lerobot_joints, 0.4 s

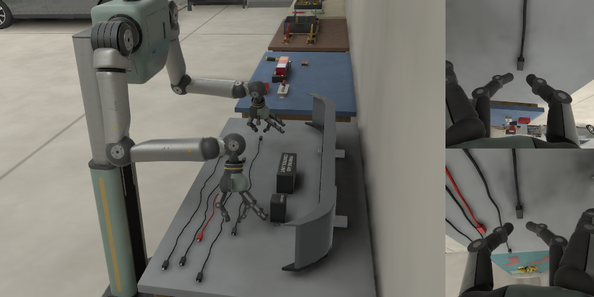R joints 1 21 -12 100 1 -98 9, 469 -355 56, 4 -35 -94, 100 4 3, 21, tips 0 -20 144, 23 101 131, 0 18 146, -23 101 131. L joints -3 22 -8 102 3 -99 9, 443 381 55, 0 35 -94, -100 -4 -2, 21, tips 0 20 145, 23 -102 129, 0 -18 147, -23 -102 129. Torso joints 938. Base. Camera 754 -1608 896, -22 88 -42, 97 22 -4
{"right_j1.pos": 0.9, "right_j2.pos": 20.8, "right_j3.pos": -11.9, "right_j4.pos": 99.8, "right_j5.pos": 1.2, "right_j6.pos": -98.2, "right_j7.pos": 9.0, "right_grip.pos": 16, "right_thumb_x.pos": 0.0, "right_thumb_y.pos": -20.1, "right_thumb_z.pos": 144.4, "right_index_x.pos": 23.0, "right_index_y.pos": 100.6, "right_index_z.pos": 131.0, "right_middle_x.pos": 0.0, "right_middle_y.pos": 18.3, "right_middle_z.pos": 146.5, "right_ring_x.pos": -23.0, "right_ring_y.pos": 100.6, "right_ring_z.pos": 131.0, "left_j1.pos": -2.7, "left_j2.pos": 21.6, "left_j3.pos": -8.3, "left_j4.pos": 102.0, "left_j5.pos": 2.7, "left_j6.pos": -99.2, "left_j7.pos": 8.9, "left_grip.pos": 17, "left_thumb_x.pos": 0.0, "left_thumb_y.pos": 20.4, "left_thumb_z.pos": 144.6, "left_index_x.pos": 23.0, "left_index_y.pos": -102.4, "left_index_z.pos": 129.1, "left_middle_x.pos": 0.0, "left_middle_y.pos": -18.4, "left_middle_z.pos": 146.6, "left_ring_x.pos": -23.0, "left_ring_y.pos": -102.4, "left_ring_z.pos": 129.1, "t1.pos": 937.9, "forward.pos": 0.0, "left.pos": 0.0, "turn_left.pos": 0.0}

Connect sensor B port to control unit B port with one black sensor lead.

{"right_j1.pos": 1.2, "right_j2.pos": 20.7, "right_j3.pos": -13.9, "right_j4.pos": 94.3, "right_j5.pos": 1.6, "right_j6.pos": -93.1, "right_j7.pos": 10.5, "right_grip.pos": 16, "right_thumb_x.pos": 0.0, "right_thumb_y.pos": -20.0, "right_thumb_z.pos": 144.5, "right_index_x.pos": 23.0, "right_index_y.pos": 103.8, "right_index_z.pos": 127.8, "right_middle_x.pos": 0.0, "right_middle_y.pos": 19.0, "right_middle_z.pos": 146.2, "right_ring_x.pos": -23.0, "right_ring_y.pos": 103.8, "right_ring_z.pos": 127.8, "left_j1.pos": -2.9, "left_j2.pos": 20.8, "left_j3.pos": -9.0, "left_j4.pos": 96.8, "left_j5.pos": 3.0, "left_j6.pos": -93.5, "left_j7.pos": 9.6, "left_grip.pos": 16, "left_thumb_x.pos": 0.0, "left_thumb_y.pos": 20.3, "left_thumb_z.pos": 144.7, "left_index_x.pos": 23.0, "left_index_y.pos": -102.3, "left_index_z.pos": 129.1, "left_middle_x.pos": 0.0, "left_middle_y.pos": -18.1, "left_middle_z.pos": 146.7, "left_ring_x.pos": -23.0, "left_ring_y.pos": -102.3, "left_ring_z.pos": 129.0, "t1.pos": 938.0, "forward.pos": 0.0, "left.pos": 0.1, "turn_left.pos": 0.0}
